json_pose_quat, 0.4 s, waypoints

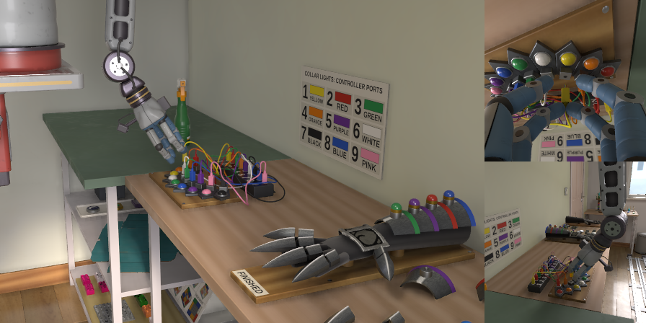R 516 238 78, 51 -19 -84, 36 93 1, 26, tips 18 -21 147, 18 21 146, -18 8 144, -18 -8 144. Base. Camera 81 -1144 451, 39 88 -26, 92 -40 1
{"arm": {"position": [0.516, 0.238, 0.078], "rotation": [0.278, 0.175, 0.943, -0.048], "gripper": 0.026, "thumb": [0.018, -0.021, 0.147], "index": [0.018, 0.021, 0.146], "middle": [-0.018, 0.008, 0.144], "ring": [-0.018, -0.008, 0.144]}, "base": [0.000, 0.000, 0.000]}

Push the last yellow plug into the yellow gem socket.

{"arm": {"position": [0.518, 0.238, 0.073], "rotation": [0.279, 0.176, 0.943, -0.048], "middle": [-0.019, -0.004, 0.138], "ring": [-0.018, 0.002, 0.140]}}
